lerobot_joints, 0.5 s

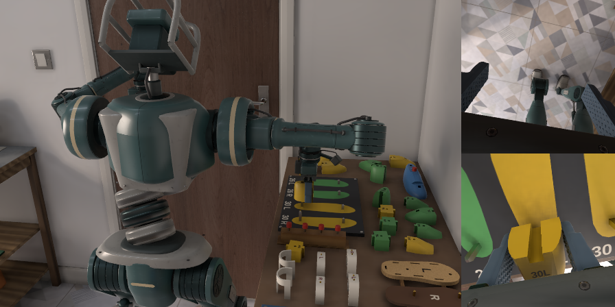R joints 80 99 -98 132 -100 76 -56, 271 -391 54, 0 1 -100, -100 1 0, 52. L joints 86 43 -66 92 88 -111 49, 491 229 228, 0 0 -100, 0 -100 0, 110. Torso joints 342. Base. Camera -1069 -447 716, 91 21 -36, 21 -98 -4
{"right_j1.pos": 80.4, "right_j2.pos": 99.3, "right_j3.pos": -98.2, "right_j4.pos": 131.8, "right_j5.pos": -100.3, "right_j6.pos": 75.6, "right_j7.pos": -56.0, "right_grip.pos": 47, "left_j1.pos": 86.0, "left_j2.pos": 42.7, "left_j3.pos": -66.3, "left_j4.pos": 92.3, "left_j5.pos": 87.8, "left_j6.pos": -111.1, "left_j7.pos": 48.6, "left_grip.pos": 100, "t1.pos": 342.0, "forward.pos": 0.0, "left.pos": 0.0, "turn_left.pos": 0.0}

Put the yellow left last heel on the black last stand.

{"right_j1.pos": 77.2, "right_j2.pos": 97.2, "right_j3.pos": -101.2, "right_j4.pos": 130.1, "right_j5.pos": -104.2, "right_j6.pos": 70.6, "right_j7.pos": -54.6, "right_grip.pos": 36, "left_j1.pos": 86.0, "left_j2.pos": 42.7, "left_j3.pos": -66.3, "left_j4.pos": 92.3, "left_j5.pos": 87.8, "left_j6.pos": -111.1, "left_j7.pos": 48.6, "left_grip.pos": 100, "t1.pos": 342.0, "forward.pos": 0.0, "left.pos": 0.1, "turn_left.pos": 0.0}
